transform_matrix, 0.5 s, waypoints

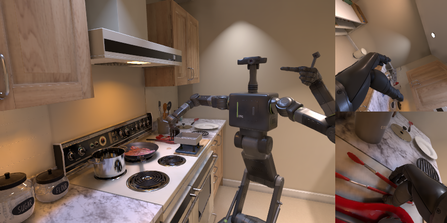R 131 -685 18, 4 -10 -99, -90 -43 0, 50, tips 16 14 125, 21 79 126, 4 79 125, -12 80 122, -27 82 109. L 393 370 579, 83 -53 17, -55 -83 11, 96, tips 15 12 123, 21 -106 124, 4 -106 125, -13 -107 122, -28 -104 102. Base. Camera 1384 686 567, -65 -74 -16, -75 66 -4
right matrix: 0.429 -0.902 0.043 0.131 -0.897 -0.431 -0.101 -0.685 0.110 0.005 -0.994 0.018; gripper: 0.050; thumb: 0.016 0.014 0.125; index: 0.021 0.079 0.126; middle: 0.004 0.079 0.125; ring: -0.012 0.080 0.122; little: -0.027 0.082 0.109
left matrix: -0.085 -0.548 0.832 0.393 0.188 -0.829 -0.527 0.370 0.979 0.111 0.174 0.579; gripper: 0.096; thumb: 0.015 0.012 0.123; index: 0.021 -0.106 0.124; middle: 0.004 -0.106 0.125; ring: -0.013 -0.107 0.122; little: -0.028 -0.104 0.102
base: 0.000 0.000 0.000

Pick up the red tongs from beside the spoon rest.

right matrix: 0.429 -0.902 0.042 0.129 -0.897 -0.431 -0.100 -0.682 0.108 0.005 -0.994 0.018; thumb: 0.015 0.015 0.124; ring: -0.012 0.079 0.122; little: -0.027 0.082 0.110
